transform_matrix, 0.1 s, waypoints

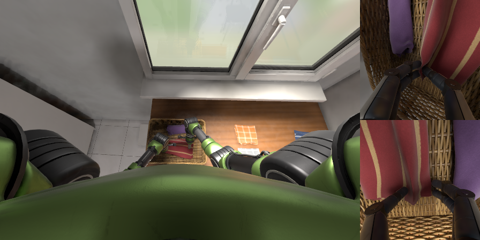R 311 -70 33, 0 0 -100, 100 -1 0, 48, tips 0 -33 145, 12 32 147, -12 32 147. L 312 110 68, 50 0 -87, -86 1 -50, 0, tips 0 11 146, 12 -5 147, -12 -5 148. Base. Head 0 69. Camera 88 0 1071, 36 0 -93, 0 -100 0
right matrix: 0.009 1.000 -0.005 0.311 1.000 -0.009 0.003 -0.070 0.003 -0.005 -1.000 0.033; gripper: 0.048; thumb: 0.000 -0.033 0.145; index: 0.012 0.032 0.147; middle: -0.012 0.032 0.147
left matrix: -0.010 -0.865 0.502 0.312 -1.000 0.011 -0.002 0.110 -0.004 -0.502 -0.865 0.068; gripper: 0.000; thumb: 0.000 0.011 0.146; index: 0.012 -0.005 0.147; middle: -0.012 -0.005 0.148
base: 0.000 0.000 0.000
head: -0.001 1.200

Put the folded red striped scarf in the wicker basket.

right matrix: 0.009 1.000 -0.004 0.310 1.000 -0.009 0.003 -0.069 0.003 -0.005 -1.000 0.033; gripper: 0.049; thumb: 0.000 -0.034 0.146; middle: -0.012 0.033 0.147
left matrix: -0.012 -0.852 0.523 0.310 -1.000 0.011 -0.004 0.109 -0.002 -0.523 -0.852 0.056; thumb: 0.000 -0.013 0.133; index: 0.012 0.013 0.138; middle: -0.012 0.016 0.137
head: -0.010 1.196
